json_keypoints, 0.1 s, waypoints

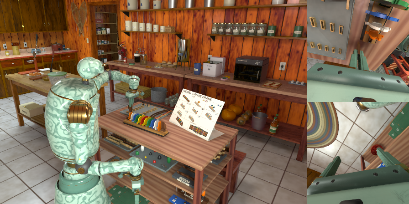R 372 -295 617, 0 0 -100, 0 100 0, 110. L 389 349 938, -14 16 -98, -72 -70 -1, 5. Base. Camera 307 -1350 1569, 15 93 -34, 99 -15 0
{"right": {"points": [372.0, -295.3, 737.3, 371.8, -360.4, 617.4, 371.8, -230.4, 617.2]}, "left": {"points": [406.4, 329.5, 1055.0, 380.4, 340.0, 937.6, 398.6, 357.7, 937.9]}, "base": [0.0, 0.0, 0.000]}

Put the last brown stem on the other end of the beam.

{"right": {"points": [370.8, -295.3, 738.1, 370.8, -360.2, 618.1, 370.8, -230.2, 618.2]}, "left": {"points": [388.7, 288.9, 1049.0, 363.7, 300.0, 931.8, 378.2, 314.3, 931.8]}, "base": [1.0, 0.0, 0.000]}
